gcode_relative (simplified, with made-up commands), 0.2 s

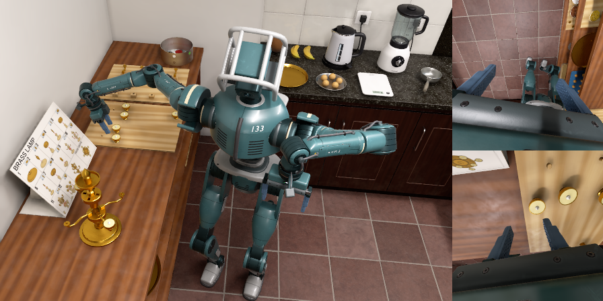R -12 -675 124, -12 28 -95, -92 -40 0, 55. L 381 229 443, 0 0 -100, 0 -100 0, 110. Base. Camera 1219 319 1407, -69 -23 -68, -36 93 4

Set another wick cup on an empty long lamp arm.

T1 G91 G1 X-50.3 Y-15.8 Z-16.9 A0.1 B-0.2 C6.0 S54.9
